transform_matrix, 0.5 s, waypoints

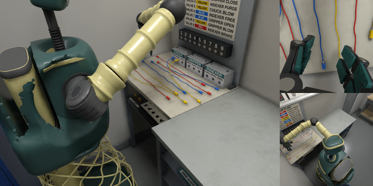R 621 314 991, 1 0 -100, -91 41 -1, 57. Base. Camera -24 -911 1585, 35 75 -56, 88 -47 -9
matrix: -0.405 -0.914 0.013 0.621 -0.914 0.405 0.002 0.314 -0.007 -0.011 -1.000 0.991; gripper: 0.057
base: 0.000 0.000 0.000

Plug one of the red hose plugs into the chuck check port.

matrix: -0.001 -1.000 0.008 0.529 -1.000 0.001 0.006 0.377 -0.006 -0.008 -1.000 0.951
